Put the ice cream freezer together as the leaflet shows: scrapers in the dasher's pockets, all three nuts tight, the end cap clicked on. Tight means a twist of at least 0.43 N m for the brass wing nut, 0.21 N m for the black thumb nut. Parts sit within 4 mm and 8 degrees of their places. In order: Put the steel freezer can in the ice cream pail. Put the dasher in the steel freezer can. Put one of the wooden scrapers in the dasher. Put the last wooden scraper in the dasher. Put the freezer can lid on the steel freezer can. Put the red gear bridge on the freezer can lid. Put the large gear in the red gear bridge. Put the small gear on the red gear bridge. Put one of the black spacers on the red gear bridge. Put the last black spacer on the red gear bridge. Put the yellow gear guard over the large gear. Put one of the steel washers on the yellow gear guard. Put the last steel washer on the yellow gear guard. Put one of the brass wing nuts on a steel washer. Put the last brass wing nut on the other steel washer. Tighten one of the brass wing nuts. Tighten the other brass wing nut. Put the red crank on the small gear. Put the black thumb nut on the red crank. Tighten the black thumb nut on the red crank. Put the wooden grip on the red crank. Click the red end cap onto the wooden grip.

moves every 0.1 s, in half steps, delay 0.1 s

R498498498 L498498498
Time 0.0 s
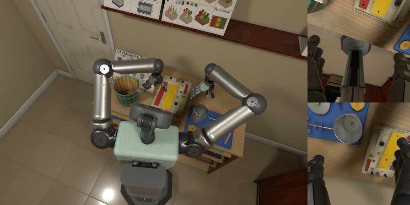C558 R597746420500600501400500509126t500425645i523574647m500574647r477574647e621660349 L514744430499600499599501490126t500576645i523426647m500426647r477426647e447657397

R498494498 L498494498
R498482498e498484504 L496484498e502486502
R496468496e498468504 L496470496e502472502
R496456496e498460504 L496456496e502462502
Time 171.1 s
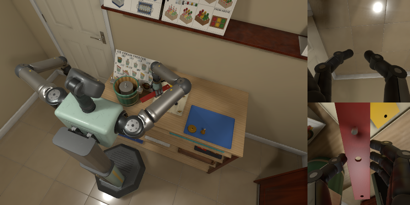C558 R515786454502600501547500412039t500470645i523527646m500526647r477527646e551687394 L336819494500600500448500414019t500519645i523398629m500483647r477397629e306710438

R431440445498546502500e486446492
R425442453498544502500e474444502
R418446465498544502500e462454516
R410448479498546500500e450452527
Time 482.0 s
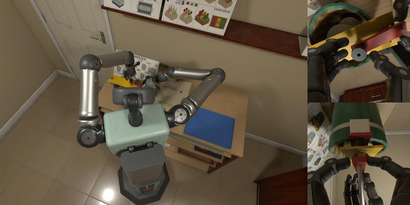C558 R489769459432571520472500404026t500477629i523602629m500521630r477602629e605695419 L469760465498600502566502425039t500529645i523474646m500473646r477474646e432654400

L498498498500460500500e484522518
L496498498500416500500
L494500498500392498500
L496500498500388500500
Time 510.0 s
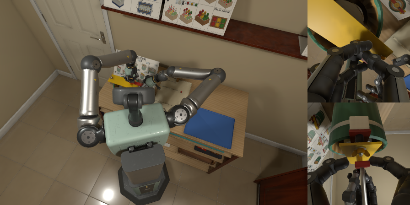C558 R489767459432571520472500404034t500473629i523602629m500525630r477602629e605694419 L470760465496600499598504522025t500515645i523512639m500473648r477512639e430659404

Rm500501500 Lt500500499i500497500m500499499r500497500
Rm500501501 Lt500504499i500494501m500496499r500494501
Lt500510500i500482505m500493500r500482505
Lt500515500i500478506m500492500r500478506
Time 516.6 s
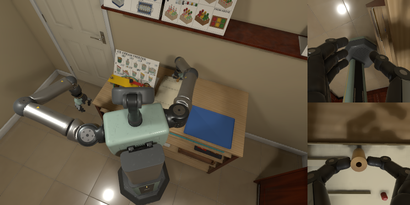C558 R574822522508598519596498473024t500478629i523602630m500520630r477602630e574717441 L381790422501600500575500566038t500529645i523473646m500473646r477473646e349689361

Rt500504498i500494505m500494497r500494505
R500494498i500494505r500494505
R500490498t500504498i500493505m500495498r500493505
R500484496t500504499i500493505r500493505
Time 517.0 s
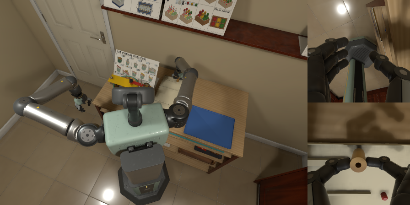C558 R574821522508598519596498473021t500479628i523595636m500518629r477595636e574717441 L381790422501600500575500566038t500529645i523473646m500473646r477473646e349689361

R498478494i500493504m500494499r500493504
R490470492500506500500i500493504r500493504
R478462486500514500500t500504499i500493504m500493498r500493504
R462446474500524498500i500493504r500493504
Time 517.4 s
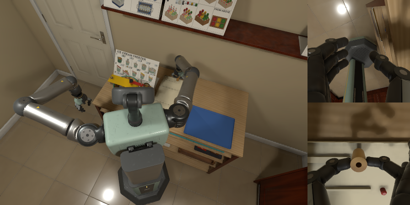C558 R573817522508598519595498470020t500480628i523586641m500518630r477586641e576712440 L381790422500600500575500566038t500529645i523473646m500473646r477473646e349689361

R448428465500534498500t500505498i500493504r500493504
R444420461500538500500
R442418461500538500500
R442420461498538500500
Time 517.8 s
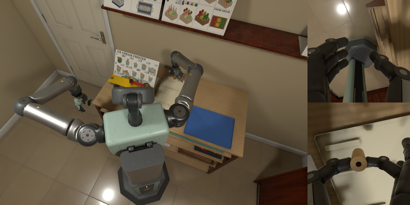C558 R561801514513598517585498447019t500480628i523579645m500518630r477579645e579702439 L381790422501600500575500566038t500529645i523473646m500473646r477473646e349689361

R442420461498540500500e474456506
R441420459498540500500e464440506
R439420459498540500500e454430505
R441422459498538498500e446428503
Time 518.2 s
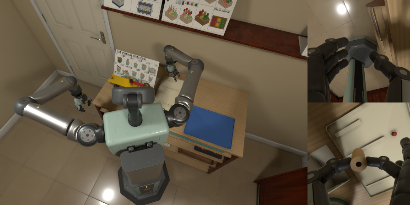C558 R550786507516598513568498427019t500480628i523578645m500518630r477578645e576694439 L381790422500600500575500566038t500529645i523473646m500473646r477473646e349689361

R439422457498538498500e444426497 L502498496
R439424457500540500500e442428493
R439426457500540500500e440432489
R437428457498538500500e438440489
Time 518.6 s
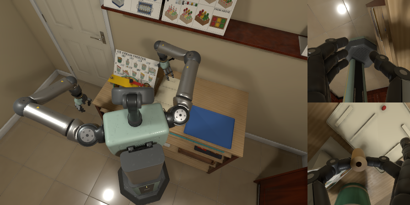C558 R535767497520598507540498409019t500480628i523578645m500518630r477578645e564673436 L381790421501600500575500566038t500529645i523473646m500473646r477473646e349689361

R435428457498538500500e434440485
R435432455498538500500e430440477
R431434453500540500500e432446475
R429438453500540500500e432452473
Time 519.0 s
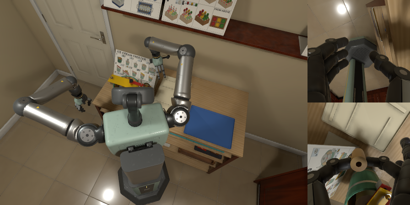C558 R520752487521598500512498401019t500480628i523578645m500518630r477578645e550660431 L381790421501600500575500566038t500529645i523473646m500473646r477473646e349689361

R429442453500538500500e430456471
R427450451498538500500t500504499m500493497e432464471
R425456449498538502500e438472473
R421466445500538502500e442478475
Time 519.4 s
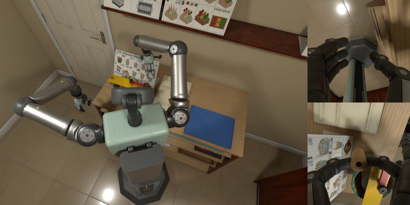C558 R504740477520598494482498402019t500480629i523578645m500518630r477578645e537650424 L381790421501600500575500566038t500529645i523473646m500473646r477473646e349689361

R421478443500538500500e450490483
R427492443500536500500e458496491
R435506447498532502500e468504498
R460510463498522502500
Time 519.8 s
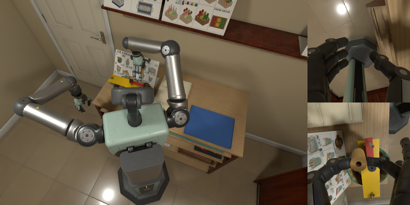C558 R486737464518598489456498410019t500480629i523578645m500518630r477578645e529648421 L381790421501600500575500566038t500529645i523473646m500473646r477473646e349689361

R484508480500512500500
R496502492
hold
hold
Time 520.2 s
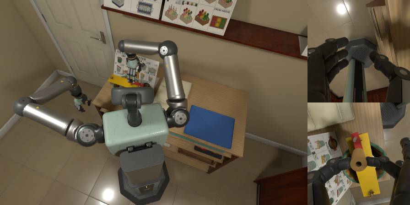C558 R482738461517598488449498414019t500480629i523578645m500518630r477578645e528649422 L381790421501600500575500566038t500529645i523473646m500473646r477473646e349689361

hold
hold
R504500498
R506500498
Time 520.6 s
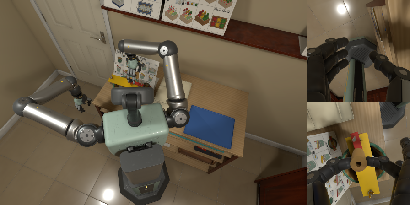C558 R482738461517598487449498414019t500480629i523578645m500518630r477578645e528649422 L381790421501600500575500566038t500529645i523473646m500473646r477473646e349689361

R506500498
hold
L502498498
hold
R508500496
R530504488
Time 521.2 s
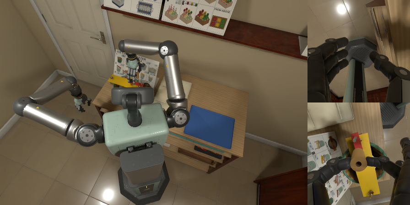C558 R482739461517598487449498414019t500480629i523578645m500518630r477578645e529649422 L380790421501600500575500566038t500529645i523473646m500473646r477473646e349689361

R550506481
R540504485
R518500492
hold
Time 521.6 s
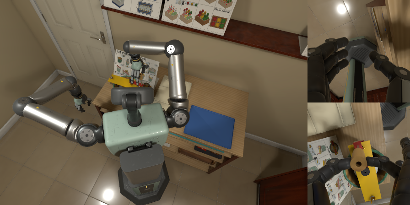C558 R489740458516598488449498414019t500480629i523578645m500518630r477578645e537648423 L381790421501600500575500566038t500529645i523473646m500473646r477473646e349689361

hold
hold
hold
R506502498
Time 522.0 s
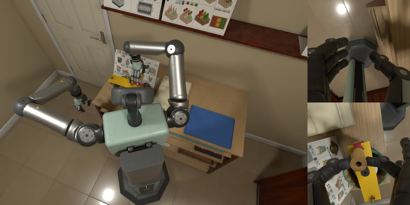C558 R488740458517598488449498414019t500480629i523578645m500518630r477578645e537648422 L380790421501600500575500566038t500529645i523473646m500473646r477473646e349689361

R506506498
R504508498
R502508500
R502508500502500502500
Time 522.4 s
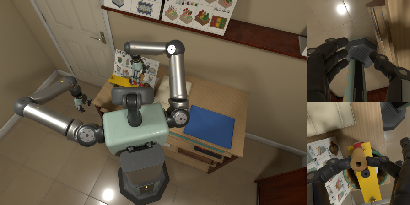C558 R489741458517598487449498414019t500480629i523578645m500518630r477578645e537649423 L381790421501600500575500566038t500529645i523473646m500473646r477473646e349689361

R502508498
R504506496
hold
hold
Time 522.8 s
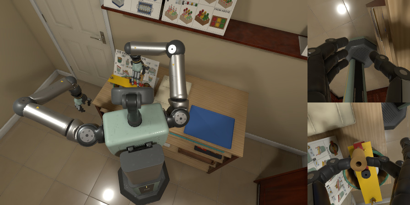C558 R489743458516598488449498414019t500480629i523578645m500518630r477578645e538650424 L381790421501600500575500566038t500529645i523473646m500473646r477473646e349689361

hold
hold
hold
R502516498
R502532498
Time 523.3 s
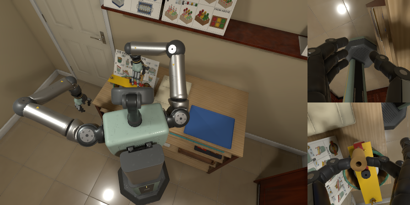C558 R489744458516598488449498414019t500480629i523578645m500518630r477578645e538651425 L380790421501600500575500566038t500529645i523473646m500473646r477473646e349689361

R504538498
R504536500
R502536498
R502532498500500500500t500503499m500494497
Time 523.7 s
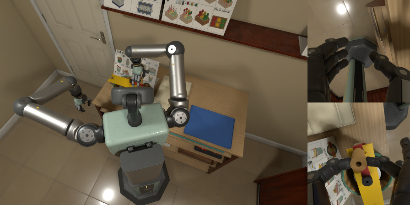C558 R489753458516598488449498414019t500480629i523578645m500518630r477578645e538655428 L381790421501600500575500566038t500529645i523473646m500473646r477473646e349689361

R504520498t500501500m500498499
Rt500499500m500501500
hold
Rt500499500m500501500
Rt500499500m500501500
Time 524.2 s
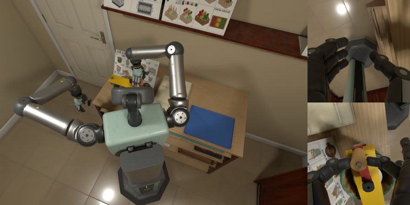C558 R489756458516598488449498414022t500479629i523578645m500519631r477578645e538657430 L381790421501600500575500566038t500529645i523473646m500473646r477473646e349689361

Rt500497500m500503500
Rt500492500i500508496m500507500r500508496
Rt500493500i500514492r500514492
Rt500495500i500514492r500514492
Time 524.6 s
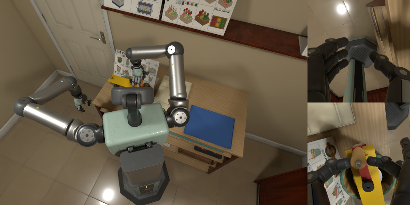C558 R489756458516598488449498414030t500475629i523582644m500523631r477582644e538657430 L381790421501600500575500566038t500529645i523473646m500473646r477473646e349689361

Ri500513492r500513492
Ri500510492r500510492
hold
hold
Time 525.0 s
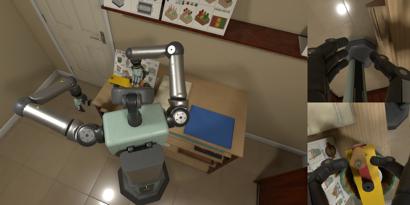C558 R489756458516598488449498414037t500472629i523596635m500526631r477596635e538657430 L381790421501600500575500566038t500529645i523473646m500473646r477473646e349689361

Ri500505496r500505496
Ri500505496r500505496
hold
Ri500504496r500504496
Ri500503497r500503497
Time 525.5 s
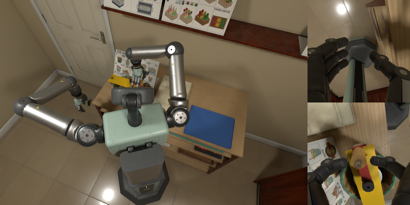C558 R489756458516598488449498414037t500472629i523600632m500526631r477600632e538657430 L381790421501600500575500566038t500529645i523473646m500473646r477473646e349689361

R502494498
R502468498
R510442498t500502500m500498500
R542446501502502502500t500505500m500495500e530468476
R578468507502502504500
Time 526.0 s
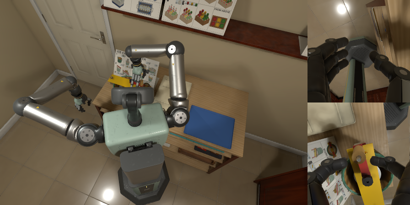C558 R490748459516598488449498414036t500472629i523599632m500526631r477599632e542652426 L380790421501600500575500566038t500529645i523473646m500473646r477473646e349689361

R596504511502502504500t500504500m500496500
R596538515502502504500t500503500
R586556519502502504500t500500499i500503498m500497499r500503498
R582562519502502504500t500499500i500503497m500499500r500503497
